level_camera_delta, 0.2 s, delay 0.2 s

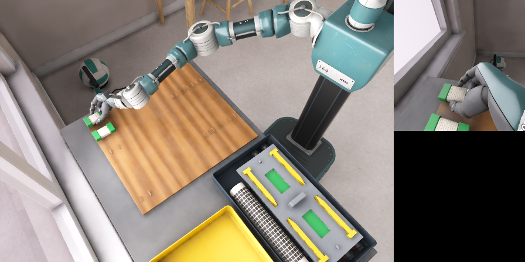R -415 970 625, -58 70 -42, -58 0 81, 17, tips 15 25 124, 15 71 126, 7 44 70, -10 40 62, -21 39 56. Base. Camera 1005, -2 87 50, 100 3 0

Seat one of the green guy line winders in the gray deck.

R549443480500490501485t501509498i501489498m500500496r500500496l500500497 B500500500
